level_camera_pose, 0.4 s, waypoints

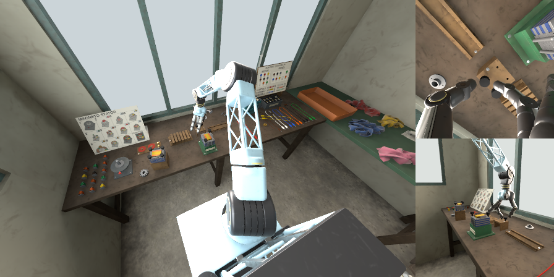R -56 820 893, 1 100 0, -39 0 -92, 36, tips 0 -30 176, 30 125 157, 0 29 178, -30 123 159. Camera 925, 0 76 65, 100 0 0
R486705473501600500461500408036t500500500i500500500m500500500r500500500

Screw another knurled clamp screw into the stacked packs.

R486708473500600500460500409035t500499500r500502498
